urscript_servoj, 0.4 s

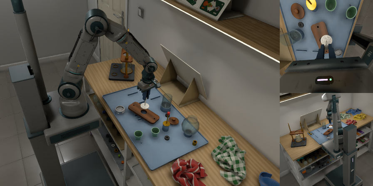R joints 27 18 7 120 -3 43 -117, 446 -146 184, -1 0 -100, -99 -16 1, 13. Torso joints 601. Base. Camera -140 -964 1024, 43 65 -63, 86 -51 7
servoj([0.4643, 0.3133, 0.1206, 2.0967, -0.0610, 0.7427, -2.0348])
rq_move(225)
set_torso([0.601])
set_base([0.000, 0.000, 0.0000])

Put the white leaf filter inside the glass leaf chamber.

servoj([0.3247, 0.4545, 0.1540, 1.7355, -0.0835, 0.9635, -1.8722])
rq_move(235)
set_base([0.000, 0.000, 0.0004])
